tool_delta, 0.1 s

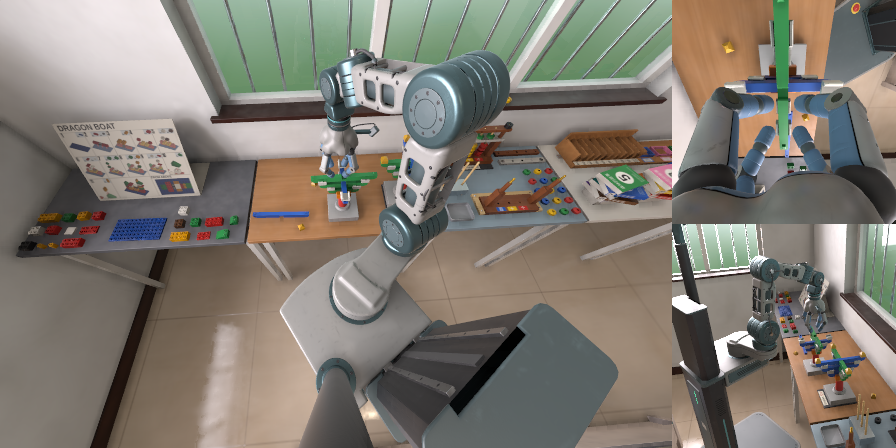R 7 544 507, -1 100 -1, -67 -1 -75, 41, tips 0 -30 157, 30 0 157, 0 30 157, -30 0 157. Base. Head -36 61. Camera 1531, 0 88 48, 100 0 0

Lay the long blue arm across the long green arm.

R470535489500500500499t500500500i500500500m500500500r500500500 B500500500
